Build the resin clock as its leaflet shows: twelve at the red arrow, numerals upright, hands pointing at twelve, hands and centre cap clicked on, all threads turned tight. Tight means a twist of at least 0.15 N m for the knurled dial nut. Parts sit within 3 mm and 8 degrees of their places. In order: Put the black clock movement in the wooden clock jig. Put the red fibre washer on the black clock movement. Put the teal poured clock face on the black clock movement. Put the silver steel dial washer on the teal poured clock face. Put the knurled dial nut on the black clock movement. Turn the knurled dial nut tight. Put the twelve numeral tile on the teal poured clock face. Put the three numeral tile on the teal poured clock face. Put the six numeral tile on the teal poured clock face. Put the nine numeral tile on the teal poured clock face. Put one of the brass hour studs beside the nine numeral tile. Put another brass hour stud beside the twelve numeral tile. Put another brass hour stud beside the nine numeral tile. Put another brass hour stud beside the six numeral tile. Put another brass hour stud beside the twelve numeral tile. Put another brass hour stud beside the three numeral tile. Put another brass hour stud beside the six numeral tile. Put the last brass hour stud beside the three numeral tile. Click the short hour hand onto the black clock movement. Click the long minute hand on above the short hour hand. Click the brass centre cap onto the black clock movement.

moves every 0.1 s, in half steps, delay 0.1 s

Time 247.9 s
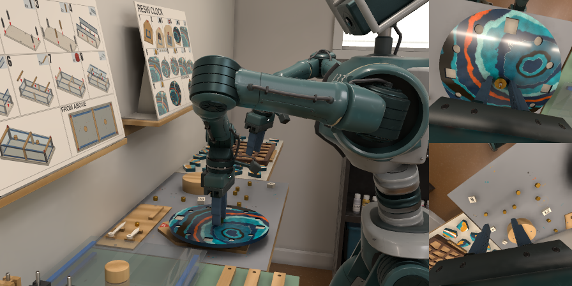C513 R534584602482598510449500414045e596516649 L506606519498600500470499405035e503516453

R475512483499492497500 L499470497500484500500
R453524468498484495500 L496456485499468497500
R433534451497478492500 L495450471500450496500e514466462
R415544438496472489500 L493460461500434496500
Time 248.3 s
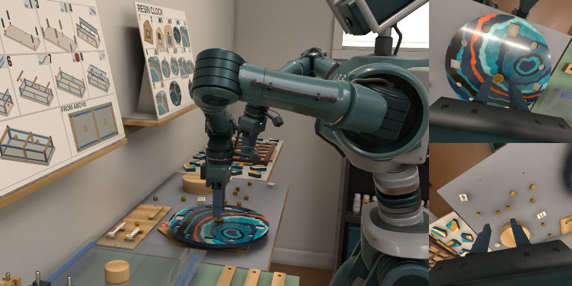C513 R524588596485599507459500409042e581514645 L506598516500600500492500400035e505511448

R404548432495468488500 L492472454498426495500
R399550430495468488500 L490482448499422493500
R400552431496468489500 L487486445501420494500
R417556439498468490500 L488488443503420495500e528492434
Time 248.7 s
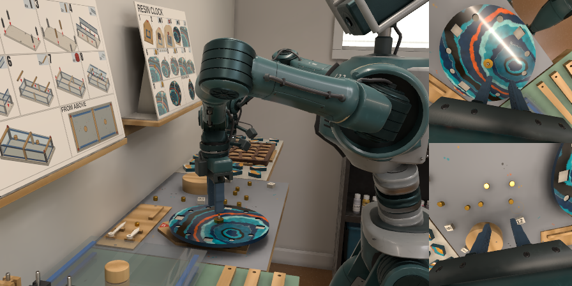C513 R504599581494600502481501402042e556517631 L503593505504600502547500412035e509508436

R435556455498472490500 L487488440503420495500e533490434
R463548475499480493500 L488486443504422497500e536504431
R484536492499486497500 L488486443504422497500e539522426
R496520500 L485488444504422497500
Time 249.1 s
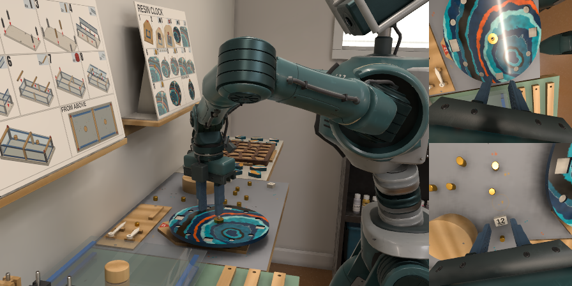C513 R495609575499600500497500400042e546525621 L501590492504600508588500453035e517509421

L485488444504420497500e544524433
L485488441504420497500e550526435
Re499494497 L485488441504420500500e552524441
L485486441504420502500
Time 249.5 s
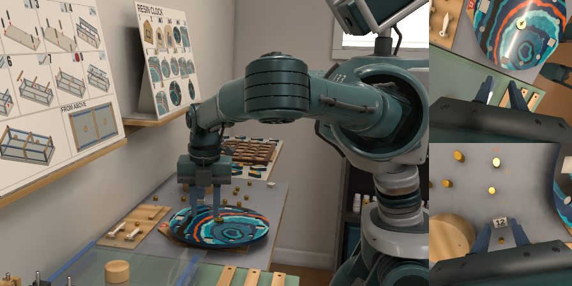C513 R495610575499600500497500400042e546525621 L498588482500599512600500502035e524513410

L484486443504422502500
L483488440504422502500
L483488440504420502500
L483488440503420504500
